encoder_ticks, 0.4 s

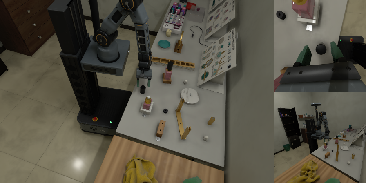R joints 16 26 143 -95 26 -23, 332 -164 862, 8 -47 -88, -99 -16 0, 59. Torso joints 520. Base. Camera 366 -922 1777, -6 60 -80, 99 16 5
2233,2341,3679,964,2341,1788,59,520,0,0,2048

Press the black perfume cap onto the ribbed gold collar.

2239,2353,3673,945,2334,1804,59,520,0,0,2048
